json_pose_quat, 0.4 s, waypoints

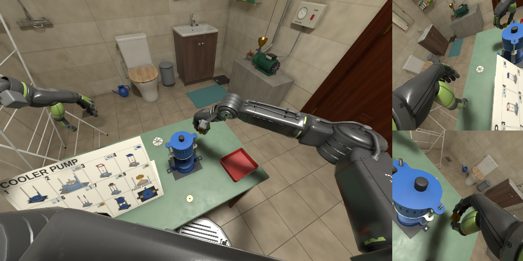R 492 69 190, -1 0 -100, 59 81 0, 19, tips 15 30 124, 24 65 125, 5 64 125, -10 42 56, -22 42 51. L 334 448 339, -1 -1 -100, -97 25 0, 60, tips 15 -9 125, 21 -85 126, 4 -84 125, -12 -85 122, -27 -87 109. Base. Head 11 50. Camera 98 18 662, 63 12 -77, 19 -98 0
{"right": {"position": [0.492, 0.069, 0.190], "rotation": [0.004, -0.310, -0.951, 0.000], "gripper": 0.019, "thumb": [0.015, 0.030, 0.124], "index": [0.024, 0.065, 0.125], "middle": [0.005, 0.064, 0.125], "ring": [-0.010, 0.042, 0.056], "little": [-0.022, 0.042, 0.051]}, "left": {"position": [0.334, 0.448, 0.339], "rotation": [0.004, 0.614, -0.790, 0.001], "gripper": 0.060, "thumb": [0.015, -0.009, 0.125], "index": [0.021, -0.085, 0.126], "middle": [0.004, -0.084, 0.125], "ring": [-0.012, -0.085, 0.122], "little": [-0.027, -0.087, 0.109]}, "base": [0.000, 0.000, 0.000], "head": [0.196, 0.873]}

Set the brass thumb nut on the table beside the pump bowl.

{"right": {"position": [0.488, 0.036, 0.076], "rotation": [0.001, -0.332, -0.943, -0.001], "gripper": 0.005, "thumb": [0.017, 0.053, 0.116], "index": [0.022, 0.053, 0.122], "middle": [0.006, 0.054, 0.121], "little": [-0.021, 0.041, 0.051]}, "left": {"thumb": [0.015, -0.010, 0.125], "middle": [0.004, -0.085, 0.125]}, "head": [0.194, 0.873]}
